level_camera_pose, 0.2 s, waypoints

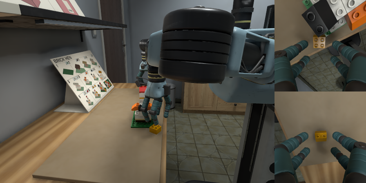R 47 280 952, -3 100 -7, -94 0 34, 46, tips 18 -31 131, 19 32 131, -19 31 131, -19 -31 131. L 59 283 547, 0 100 0, 65 0 76, 46, tips 18 31 131, 19 -31 131, -19 -31 131, -19 31 131. Base. Camera 1157, -1 32 95, 100 4 0
R512570488497600493406500534046t500500500i500500500m500500500r500500500 L515571387500600500565500576046t500500500i500500500m500500500r500500500 B500500500

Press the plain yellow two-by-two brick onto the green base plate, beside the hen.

R512571491498600493404500529045
